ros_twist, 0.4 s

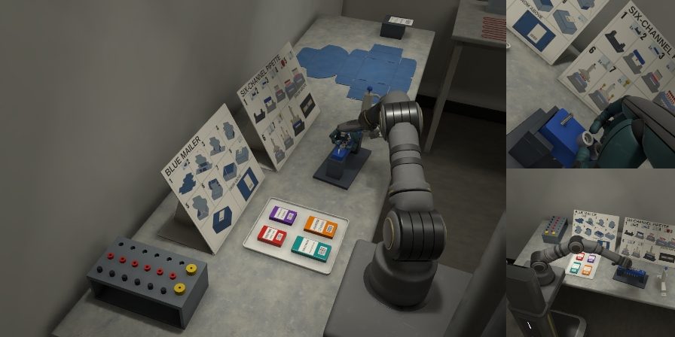R 315 -492 100, 6 5 -100, 99 -12 6, 12, tips 15 22 90, 15 57 91, 6 37 57. Base. Camera 104 736 991, 30 -72 -63, -92 -40 2

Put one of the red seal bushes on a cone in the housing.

twist: {linear: {x: 0.025, y: 0.073, z: 0.066}, angular: {x: 0.00, y: 0.01, z: 0.20}}
gripper: {position: 0.012}
thumb: {thumb_x: 0.000, thumb_y: 0.000, thumb_z: 0.000}
index: {index_x: 0.000, index_y: 0.000, index_z: 0.000}
middle: {middle_x: 0.000, middle_y: -0.001, middle_z: 0.007}
cmd_vel: {linear: {x: 0.000, y: 0.000}, angular: {z: 0.000}}
